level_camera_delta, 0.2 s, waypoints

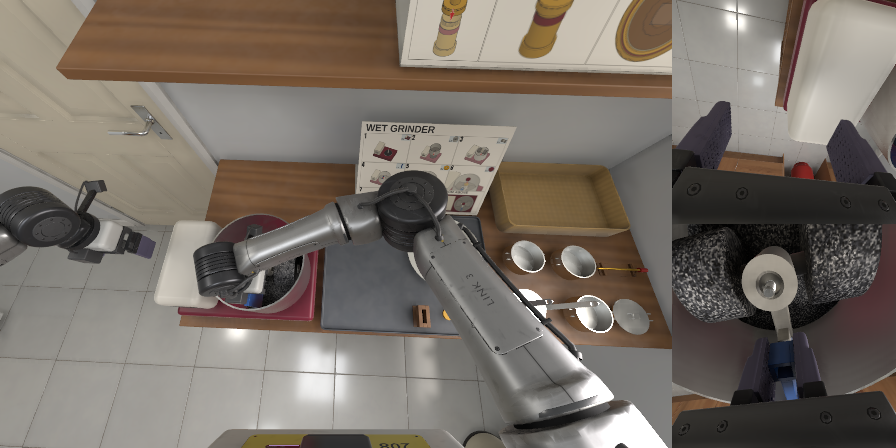R -193 602 86, 0 100 0, 100 0 -5, 21. L -459 540 155, 0 100 0, 100 0 -5, 94. Base. Head 0 69. Camera 1672, 0 93 36, 100 0 0

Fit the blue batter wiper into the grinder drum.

R500504500500500500479 B500500500
